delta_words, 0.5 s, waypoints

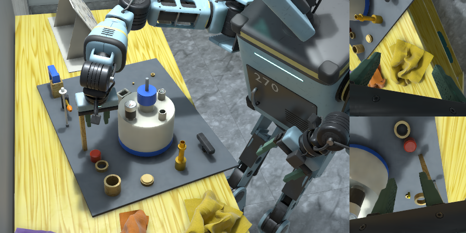R -174 922 996, -7 97 24, -95 1 -31, 40. L 314 878 810, -46 85 26, 74 52 -42, 90. Base. Camera 1911, 4 67 74, 100 -6 0

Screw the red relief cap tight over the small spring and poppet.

R left 15 down 104 near 10 tipaway 1 ccw 1 tipleft 1 B500500500
